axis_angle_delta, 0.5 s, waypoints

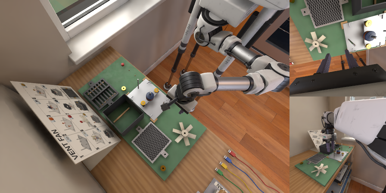R 624 142 964, 0 -1 -100, 2 -100 1, 46. Base. Camera 896 201 1625, -29 -27 -92, -71 70 2

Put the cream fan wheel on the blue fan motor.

position: 2.6 10.5 -5.0; rotation: 0.01 0.02 1.00 25.8
base: 0.0 0.0 0.0
